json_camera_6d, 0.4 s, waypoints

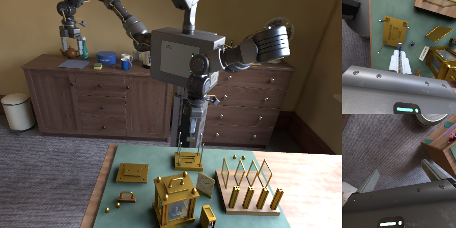R -542 -352 1251, -7 86 50, 87 30 -39, 110. L 90 65 977, -8 86 50, 0 50 -87, 5. Base. Camera 765, 7 -86 -50
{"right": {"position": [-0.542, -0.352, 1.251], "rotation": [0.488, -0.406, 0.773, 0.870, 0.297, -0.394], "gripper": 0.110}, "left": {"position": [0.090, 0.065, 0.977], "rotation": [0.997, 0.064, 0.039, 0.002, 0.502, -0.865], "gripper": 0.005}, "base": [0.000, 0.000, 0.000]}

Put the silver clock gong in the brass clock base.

{"right": {"position": [-0.543, -0.352, 1.252], "rotation": [0.488, -0.406, 0.773, 0.870, 0.297, -0.393], "gripper": 0.110}, "left": {"position": [0.091, 0.130, 1.015], "rotation": [0.998, 0.052, 0.046, 0.013, 0.502, -0.865], "gripper": 0.000}, "base": [0.000, 0.000, 0.000]}
